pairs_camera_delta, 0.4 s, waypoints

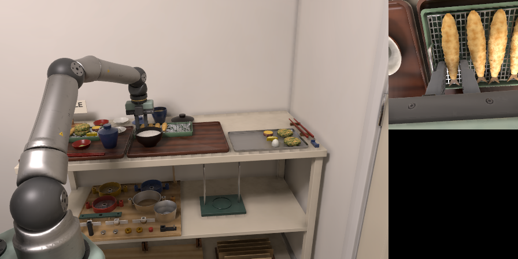R -219 -3 1327, 4 92 40, 100 -6 4, 21. Base. Camera 1333, -4 -93 -37

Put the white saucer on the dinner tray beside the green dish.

position x=-12 y=-36 z=-1 rotation rx=+2.1 ry=+2.0 rz=+0.3 | base forward=+0 left=+0 turn_left=+0.0
